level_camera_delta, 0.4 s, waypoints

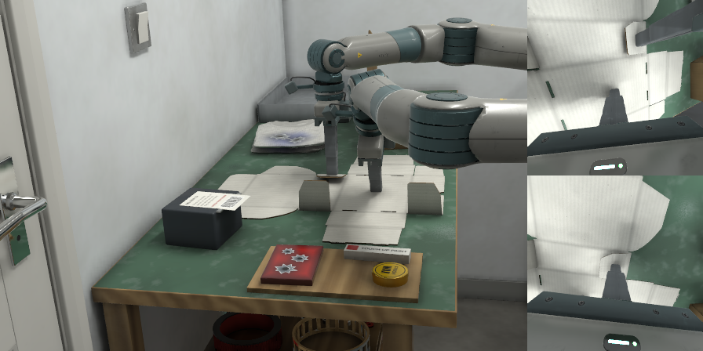R 122 516 1526, 0 100 -1, 25 1 97, 0. L 207 527 1426, 10 91 41, 23 -42 88, 0. Base. Camera 543, -2 32 95, 100 7 0

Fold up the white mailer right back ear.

R509442538500500500501 L500514499498500500501 B500500500
